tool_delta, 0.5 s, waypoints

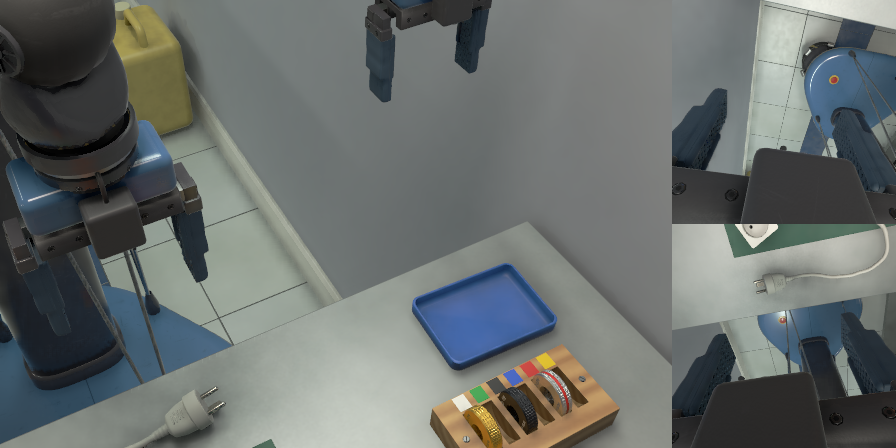R -157 437 366, 0 100 0, -88 0 -47, 94. L 88 455 665, 0 100 0, -88 0 -47, 94. Camera 671, 0 71 70, 100 1 0

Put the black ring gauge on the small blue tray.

R500500548500500500500 L500500548
